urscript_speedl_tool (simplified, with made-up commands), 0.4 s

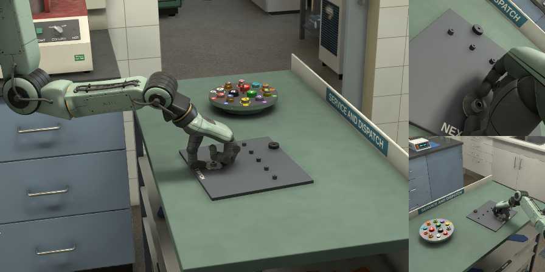R 2 752 1543, 2 100 0, 97 -2 24, 21, tips 23 28 129, 23 84 131, 8 53 81, -13 49 72. Base. Camera 1640, -1 39 92, 100 3 0

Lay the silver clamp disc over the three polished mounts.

speedl(in_tool([0.065, 0.036, -0.140, 0.00, 0.00, 0.00]), a=5)
rq_move(241)
set_thumb([0.000, 0.000, 0.000])
set_index([0.000, 0.000, 0.000])
set_middle([0.000, 0.003, -0.007])
set_ring([0.000, 0.002, -0.007])
set_base([0.000, 0.000, 0.000])
